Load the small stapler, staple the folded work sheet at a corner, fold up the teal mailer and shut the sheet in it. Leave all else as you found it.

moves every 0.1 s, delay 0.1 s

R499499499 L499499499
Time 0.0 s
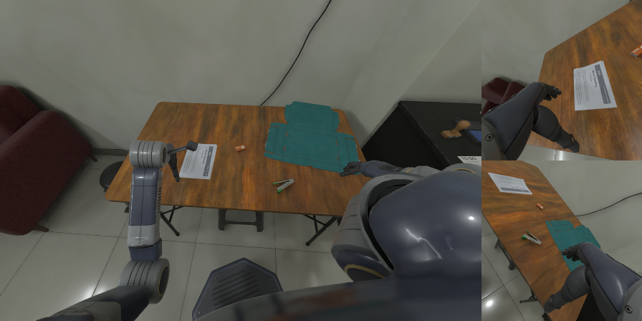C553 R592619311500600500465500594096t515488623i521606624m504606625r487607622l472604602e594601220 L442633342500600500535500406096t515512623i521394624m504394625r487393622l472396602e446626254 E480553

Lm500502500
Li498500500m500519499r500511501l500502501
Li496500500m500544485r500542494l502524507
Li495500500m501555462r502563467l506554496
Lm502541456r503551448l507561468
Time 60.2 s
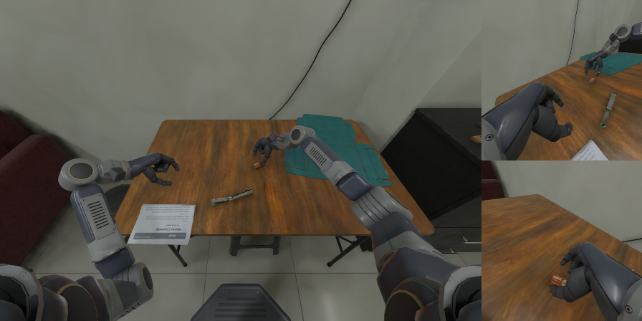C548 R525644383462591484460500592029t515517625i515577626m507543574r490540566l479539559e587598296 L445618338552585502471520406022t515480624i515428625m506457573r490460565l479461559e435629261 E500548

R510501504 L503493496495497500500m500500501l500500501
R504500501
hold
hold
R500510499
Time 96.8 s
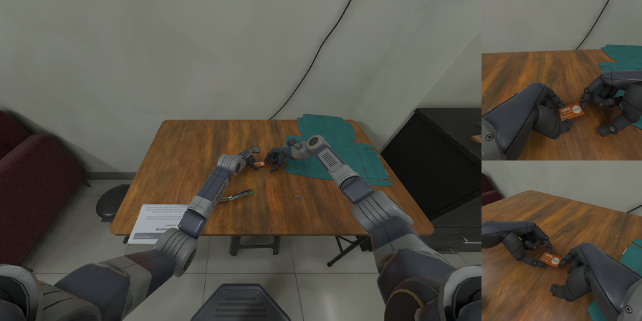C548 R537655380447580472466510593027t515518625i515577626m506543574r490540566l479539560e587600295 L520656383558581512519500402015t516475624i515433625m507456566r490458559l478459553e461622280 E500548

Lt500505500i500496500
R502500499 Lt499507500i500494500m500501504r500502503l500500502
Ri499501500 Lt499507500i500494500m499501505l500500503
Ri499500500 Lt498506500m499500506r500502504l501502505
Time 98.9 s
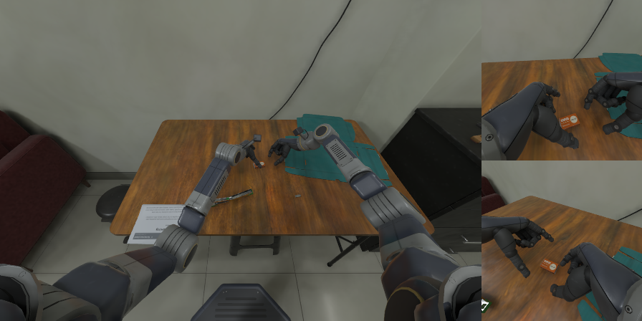C548 R540643380447580472466511593027t515518625i515576626m506543574r490540566l479539560e592597294 L520642382558581512519500402070t515511623i515395624m506457574r490460566l479461560e461621281 E500548

hold
Lt500501500
hold
R500493497 L503499496500500502500t500486502i500507501
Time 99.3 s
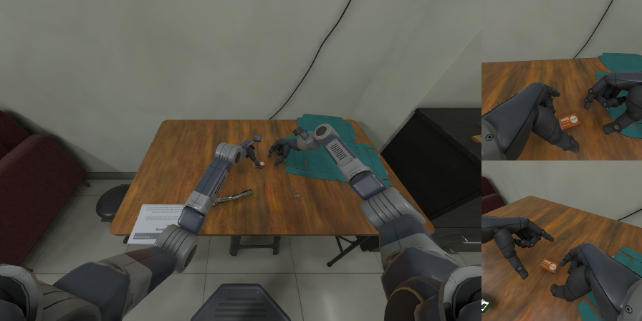C548 R540643380447580472466511593027t515518625i515576626m506543574r490540566l479539560e592597294 L520642382558581512519500402071t515513623i515396624m506457574r490460566l479461560e461621281 E500548

R503480493501501498500e512494496 L511500489499500505500t500483501i500512501
R510473485503502496500e524494486 L519501481498500507500t500488501i500512501
R519475473506503493500 L526504474498500510500t500493497i500507499
R524480464508504491500 L529507470498500512500t501491490i500508489
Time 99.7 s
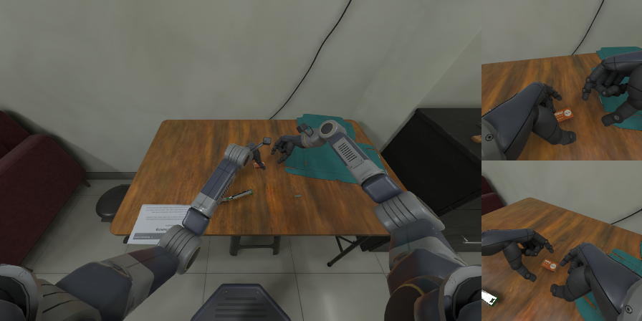C548 R545634374452585477470508595027t515518625i515576626m506543574r490540566l479539560e602596286 L528644375549587509519500402048t515497624i515410626m506457574r490460566l479461560e465621280 E500548

R526482460509504490500 L531507470498500512500t501488483i500509485
R526482460509504490500e527503457 L531507470498500512500t500491485i500510483
R525483461509504490500e523501457 L530508470498500513500t500490491i501509491
R525484460509504489500e518502456 L530508470498501513500t501490497i502511496
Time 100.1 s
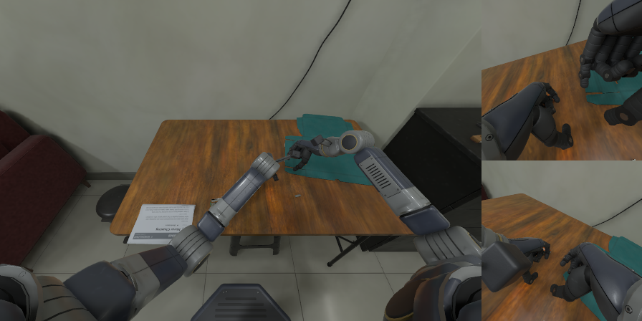C548 R557627357464593493477498597027t515518625i515576626m506543574r490540566l479539560e614598266 L541648362531595507519501402028t516483607i516423608m506457574r490460566l479461560e473619280 E500548

R526484460509504489500e514502455 L531508470497501512500t501489499i501510499
R526483461508504490500 L530508470497500512500t501491500i501505500
R525484461508504490500 L529507471498500512500i501505500
R523486464507503490500 L526506474498500510500t499504500i500501500
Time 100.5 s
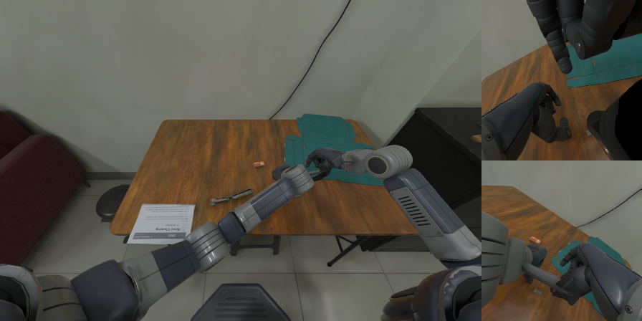C548 R569620341479597509483488598027t515518625i515576626m506543574r490540566l479539560e618599245 L554651349512599503519501402012t517471607i517432608m506457574r490460566l479461560e485612280 E500548

R519488471506503492500 L521506478498500508500t499504499i500505499m500500499r500499498l500500499
R513492480504502494500 L515504485499500506500t500500499i500502500m500500501r500499500l501500500
R505496490 Lt501497500m500500501
L500500499t501496500m500500501r500500501
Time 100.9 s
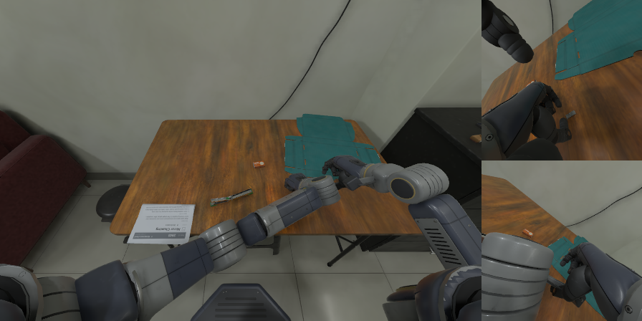C548 R575616333488598516485482597027t515518625i515576626m506543574r490540566l479539560e617600235 L560653343503600502519501402012t517473606i518436608m506457574r490459565l479461559e492608280 E500548

Lt500499499i500503499
L499499499t500499500i500501500
R500499499 Lt500499500i500502500
Li500499501
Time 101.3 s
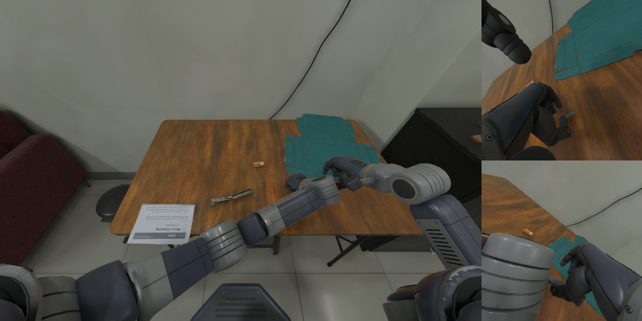C548 R576616332488598515485483597027t515518625i515576626m506543574r490540566l479539560e617600234 L560653343504600501519501402009t517471606i518437608m506457574r490460566l479461560e493607280 E500548

L499499498i500499500
L499499498
hold
hold
L499508499
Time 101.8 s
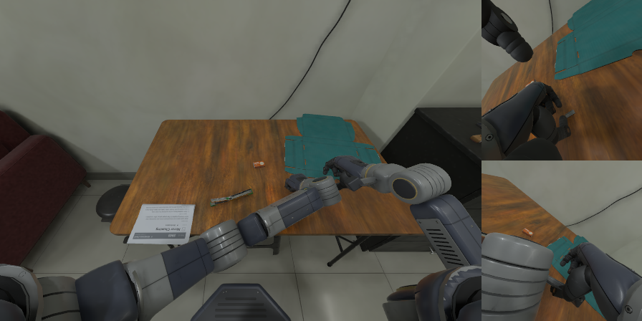C548 R576616332488598515485483597027t515518625i515576626m506543574r490540566l479539560e617600234 L560653342504600501519501402009t517470606i518436608m506457574r490460566l479461560e492607280 E500548

L499517499
L499516499
L499509499
L499506499
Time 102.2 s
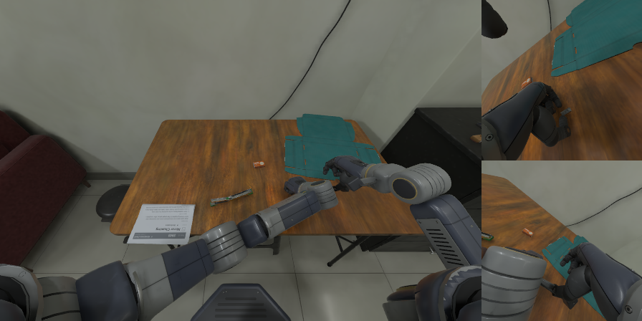C548 R576616332488598515485483597027t515518625i515576626m506543574r490540566l479539560e617600234 L560659342504600501519501402009t517470606i518436608m506457574r490460566l479461560e492608279 E500548

L499505499
L499503499
hold
hold
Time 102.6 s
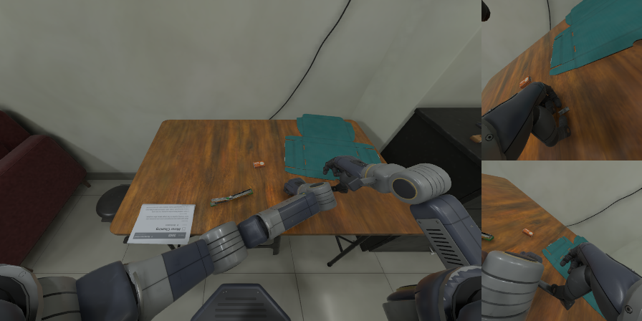C548 R576616332488598515485483597027t515518625i515576626m506543574r490540566l479539560e618600234 L561661343504600502519501402008t517470606i518436607m506457574r490460566l479461560e493608279 E500548

Lt500496501i500504501
L499503499
Li500504501
Lt501497500i501505500
hold
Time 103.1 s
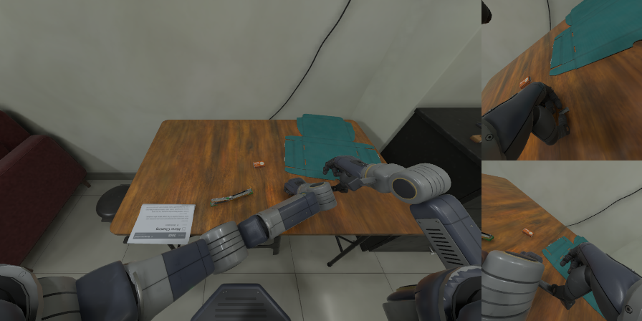C548 R576616333488598515485483597027t515518625i515576626m506543574r490540566l479539560e618600234 L561660343504600502519501402003t517467606i518439608m506457574r490460566l479461560e493608279 E500548

Li501505500
Lt500498501i500504501
Lt500500501i500502501
Lt500500499i500501499m500500499r500500499l500500499
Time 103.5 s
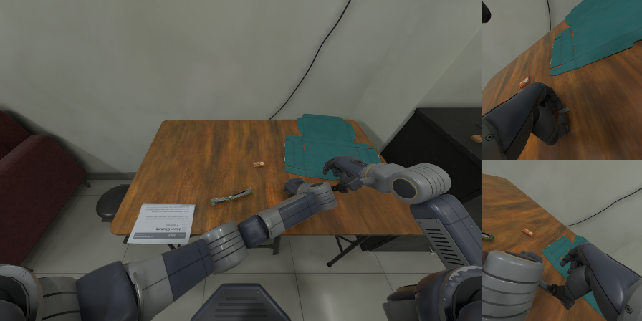C548 R576616332488598515485483597027t515518625i515576626m506543574r490540566l479539560e618600234 L561660343504600502519501402000t517465606i519444608m506457574r490460566l479461560e493608279 E500548

Lm500500497r500500497l500500498
Lt500498499i500502499l500500497
Lm500500497r500500497
Lm500500497l500500498
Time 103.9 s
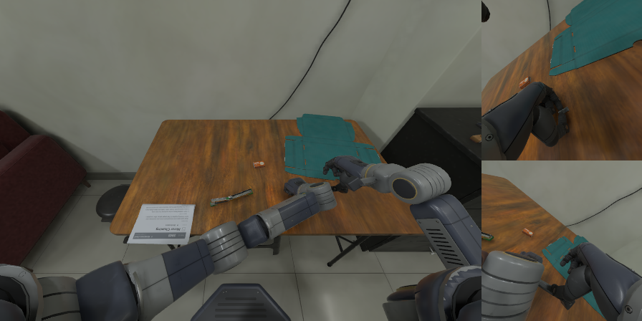C548 R576616332488598515485483597027t515518625i515576626m506543574r490540566l479539560e617600234 L561661343504600502519501402000t517465605i519444607m506457572r490460563l479461557e493608279 E500548

hold
Lm500500498r500499498l500499498
hold
hold
R500501501500500503500t500506500i500494500e500499498 L498499498
